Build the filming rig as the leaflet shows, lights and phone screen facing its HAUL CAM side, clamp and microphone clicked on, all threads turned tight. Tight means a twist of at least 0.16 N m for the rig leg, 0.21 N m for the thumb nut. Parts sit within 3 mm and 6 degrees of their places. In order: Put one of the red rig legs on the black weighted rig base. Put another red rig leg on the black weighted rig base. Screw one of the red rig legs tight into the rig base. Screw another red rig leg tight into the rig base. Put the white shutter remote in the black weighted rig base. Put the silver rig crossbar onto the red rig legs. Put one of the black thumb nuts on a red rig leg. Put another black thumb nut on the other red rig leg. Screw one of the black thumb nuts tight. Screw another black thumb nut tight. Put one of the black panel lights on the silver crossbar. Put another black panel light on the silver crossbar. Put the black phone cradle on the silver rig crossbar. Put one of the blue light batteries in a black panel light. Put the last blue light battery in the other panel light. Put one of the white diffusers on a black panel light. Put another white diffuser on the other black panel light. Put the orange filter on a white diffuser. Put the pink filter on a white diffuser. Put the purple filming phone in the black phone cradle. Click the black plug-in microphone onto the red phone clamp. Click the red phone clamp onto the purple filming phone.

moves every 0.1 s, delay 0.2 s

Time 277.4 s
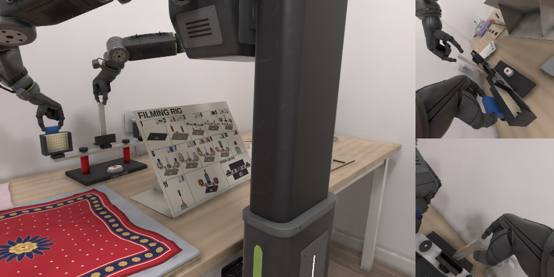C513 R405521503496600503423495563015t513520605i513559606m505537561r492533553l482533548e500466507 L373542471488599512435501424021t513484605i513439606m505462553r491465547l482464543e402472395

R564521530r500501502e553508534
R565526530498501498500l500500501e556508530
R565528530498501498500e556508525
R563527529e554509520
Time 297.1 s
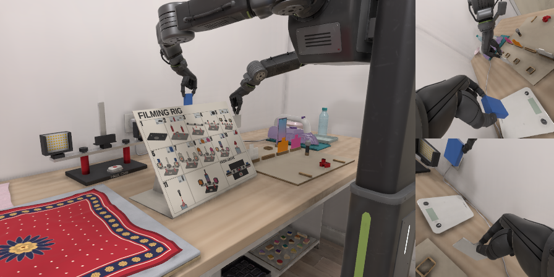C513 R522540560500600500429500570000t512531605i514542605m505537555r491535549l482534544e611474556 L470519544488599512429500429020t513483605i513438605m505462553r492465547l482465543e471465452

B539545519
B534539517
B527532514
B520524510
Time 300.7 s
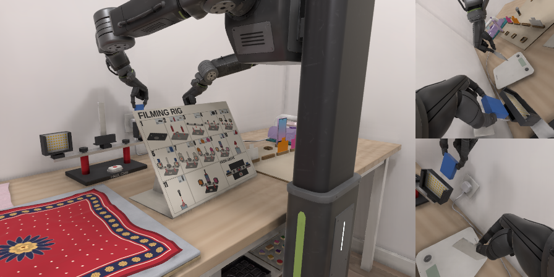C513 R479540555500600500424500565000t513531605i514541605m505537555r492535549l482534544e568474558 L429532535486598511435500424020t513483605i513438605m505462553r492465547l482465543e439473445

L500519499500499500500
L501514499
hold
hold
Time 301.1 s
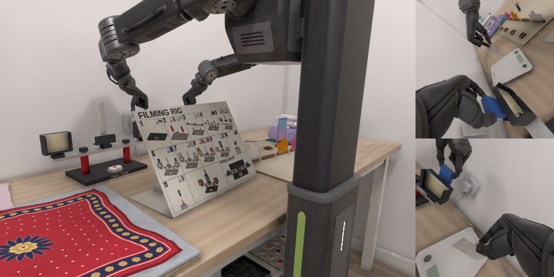C513 R479540555500600500424500565000t513531605i514541605m505537555r492535549l482534544e568474558 L428540535487599510437500423020t513483605i513438605m505462553r492465547l482465543e441477447

L501500499
hold
hold
hold
L502507499
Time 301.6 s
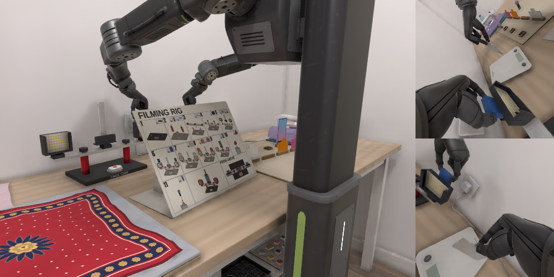C513 R479540555500600500424500565000t513531605i514541605m505537555r492535549l482534544e568474558 L428542535486599510437499422020t513483605i513438605m505462553r492465547l482465543e442478447

L502514499
L502518499
L501516498t500488498i501511498r500499500
L501509499t500496499i500504499
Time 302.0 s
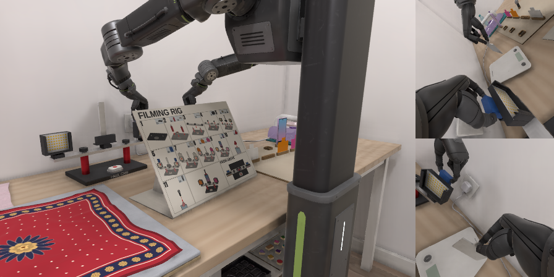C513 R479540555500600500424500565000t513531604i514541605m505537555r492535549l482534544e568474558 L428544536487599510437500423020t513483605i513438605m505462553r492465547l482465543e443480448

Lt500501500i500499500r500501500
Lt500501500i500499500r500501500
Lt500502500i500498500
Lt500502500i500498500
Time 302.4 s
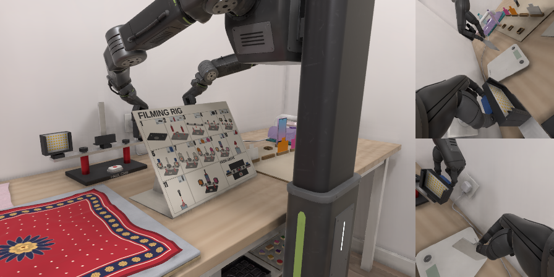C513 R479540555500600500424500565000t513531604i514541605m505537555r492535549l482534544e568474558 L428548536487599510437500423023t513485605i513436605m505462553r492465547l482465543e444481449

R499498498 L501497498t500505500i500495500m500500501r500500501l500500501
R489492493500501500500 L501486498t500507500i500494500m500501505r500502502l500501503e495490499
R477483487499502501500 L501472496500499499500t500505500m500502506r500501505
R464474480498503501500 L497457488500496498500i500498500m500501506l501501504
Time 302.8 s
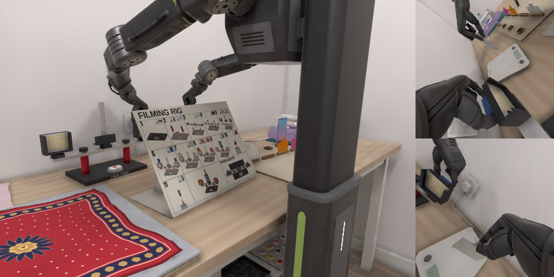C513 R479539555500600500424500565000t513531604i514542605m505537555r492535549l482534544e567474557 L428548536486599510437499423028t513488605i513432606m505462553r492465548l482465543e444480449

R454467474498504502500 L494450477499492497500m500500505r500500502l500500503
R448463471498504502500e450489484 L489452463499488495500r500500502
R446461470498504502500e447486480 L485457452498484494500l500500501e476473446
R446461470498504502500e447485476 L483463445498481493500r500500503l501501502e480475441
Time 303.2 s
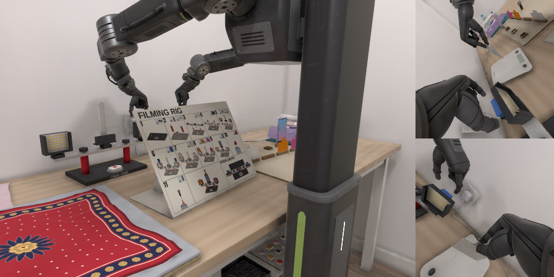C513 R467531549499600498426501567000t513531604i514542605m505537555r492535549l482534544e555472554 L427535532487599509441500419033t512492605i513429605m505464561r492466552l482466548e436472439

R446462470498505502500e447486471 L483466442497480492500e485475441
R446471469497505503500e446490465 L483467443497479492500l500500501
R448482471497505503500e450494461 L484468445496480493500l500500501
R460501478 L486472453496483494500
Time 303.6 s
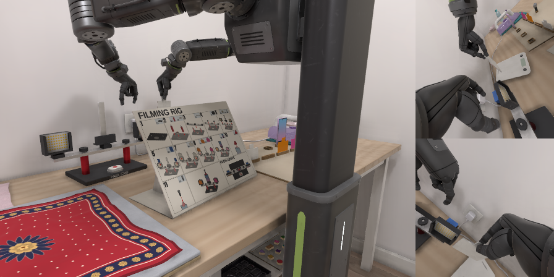C513 R448519539497600495429502571000t513531604i514542605m505537555r492535549l482534544e537467546 L421522514493600505459502409033t512492605i513429605m505463562r492467555l482467550e430463418

R476516486 L489479462497486495500
R490519494 L494487477
hold
hold
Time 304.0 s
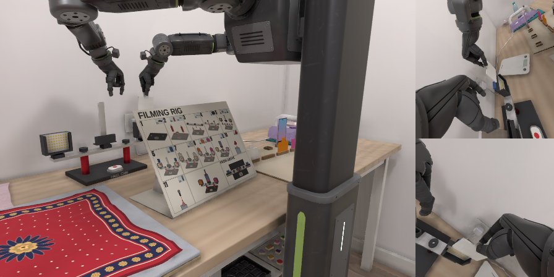C513 R435519532496600493432503573000t513531604i514542605m505537555r492535549l482534544e527468536 L416514499499600501478501403033t512492605i513429605m505463562r492466555l482467550e430458405

L502498499
L502499499499500500500
hold
hold
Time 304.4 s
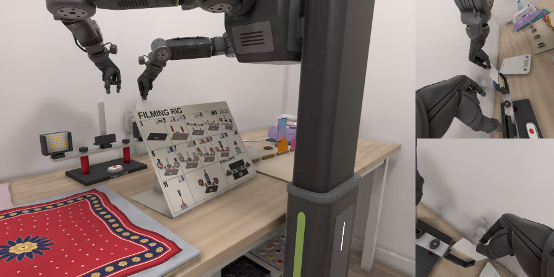C513 R435522532495600493432502573000t513531604i514542605m505537555r492535549l482534544e527469536 L416513498500600501479501402033t512492605i513429605m505463562r492466555l482467550e430458404

hold
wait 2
L502499501
hold
hold
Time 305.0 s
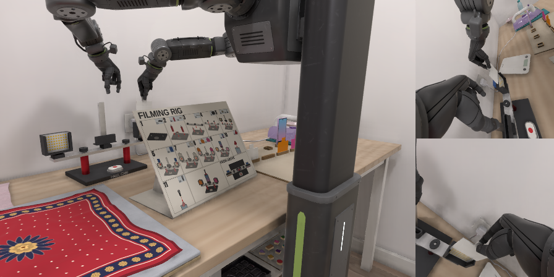C513 R435522532495600493432502573000t513531604i514542605m505537555r492535549l482534544e527469536 L416513498500600500479500402033t512492605i513429605m505463562r492466555l482467550e430458404

hold
R501506501500501501500
R499512502500501503500
R499516502
R500513502
R503509502
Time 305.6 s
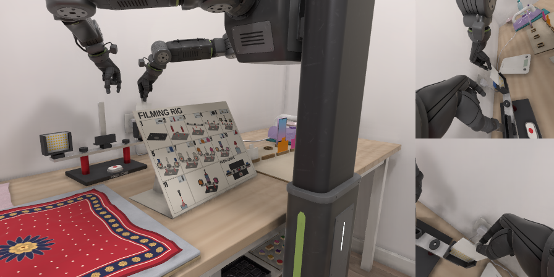C513 R434525532493599493432500574000t513531604i514542605m505537555r492535549l482534544e527471535 L416513498500600500479500402033t512492605i513429605m505463562r492466555l482467550e430458405

R504505502
R502503500502500498500
R500503497505500496500
R498504495507500495500
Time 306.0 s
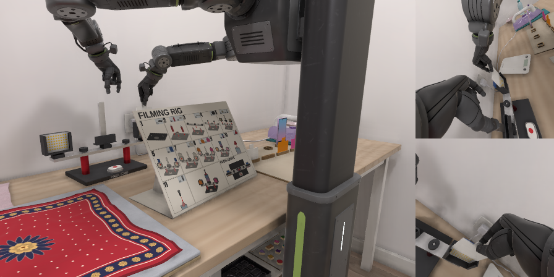C513 R434528533493600494433500574000t513531604i514542605m505537555r492535549l482534544e528473535 L416513498500600500479500402033t512492605i513429605m505463562r492466555l482467550e430458405

R497504494507500495500
R498505496
R500505497
R502504499
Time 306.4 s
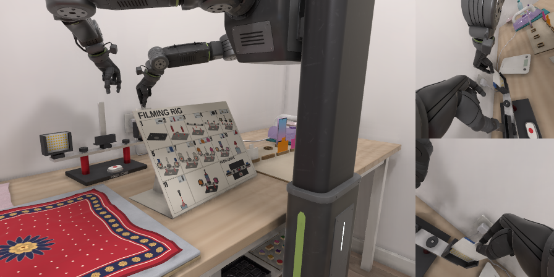C513 R433529531498600500432499574000t513531604i514542605m505537555r492535549l482534544e524472530 L416513498500600500479500402033t512492605i513429605m505463562r492466555l482467550e430458405

R502502499
hold
hold
hold
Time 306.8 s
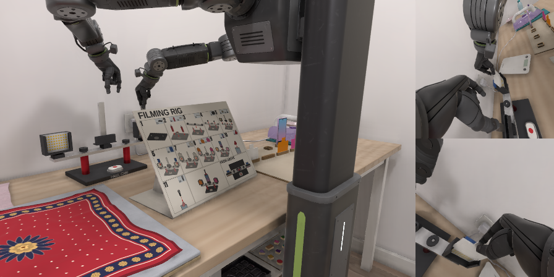C513 R433531531499600501432499574000t513531604i514542605m505537555r492535549l482534544e523473530 L416513498500600500479500402033t512492605i513429605m505463562r492466555l482467550e430458405

hold
hold
R502507501
R502516500
R502523500500500501500
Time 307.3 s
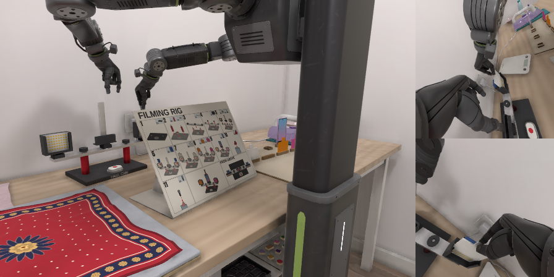C513 R433531531499600501432499574000t513531604i514542605m505537555r492535549l482534544e523473529 L416513498500600500479500402033t512492605i513429605m505463562r492466555l482467550e430458405

R503525499
R503522500
R503518500t501507498i500496499
R502511500t500502500i500499500
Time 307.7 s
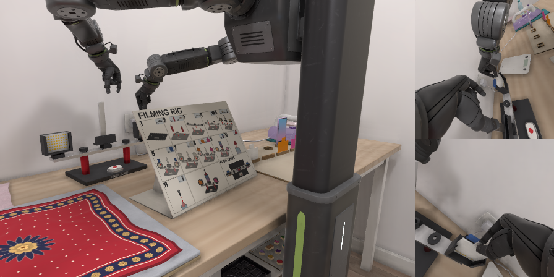C513 R433538531498600501432498574000t513531604i514542605m505537555r492535549l482534544e523477527 L416513498500600500479500402033t512492605i513429605m505463562r492466555l482467550e430458405

Rt500499500i500501500
Rt500498500
Rt500498500i500502501
Rt501498500
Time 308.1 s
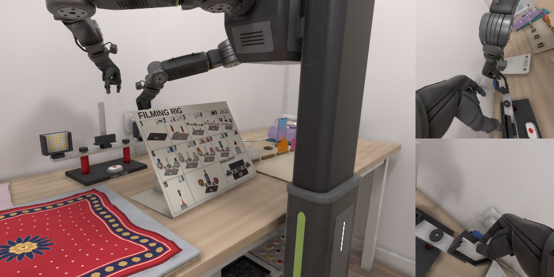C513 R433542531498600501432498574000t512529605i514542605m505537555r492535549l482534544e523479526 L416513498500600500479500402033t512492605i513429605m505463562r492466555l482467550e430458405

R502497500t501495500i499509501m500500501r500500501l500500501
R502486500t500494499i498512500m500500504r500498503l500500502
R504473502t500497500i499509500m500500505l500500503
R515465508t500501500m500500505r500499503
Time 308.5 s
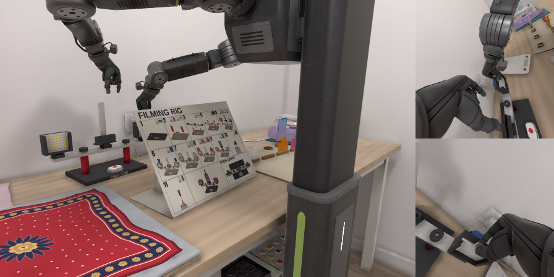C513 R433542531498600501432498574003t513525605i514546606m505537556r492535549l482534545e523479526 L416513498500600500479500402033t512492605i513429605m505463562r492466555l482467550e430458405

R529466516t500503500m500500502
R543478526m500500502r500500502l500500501
R552492532r500500502l500500501
R556502535499499499500l500500501
